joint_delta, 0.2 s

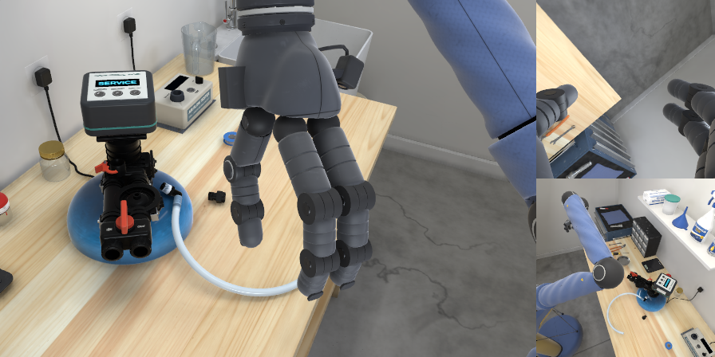R joints 161 53 -122 118 -64 55 70, 557 -219 545, 6 43 -90, -14 90 42, 99, tips 0 -66 177, 15 56 178, -15 56 178. Torso joints 684. Camera 720 61 869, -35 -71 -62, -92 39 7

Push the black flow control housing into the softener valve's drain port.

R473584509522548489497482t500509500i500488500m500488500
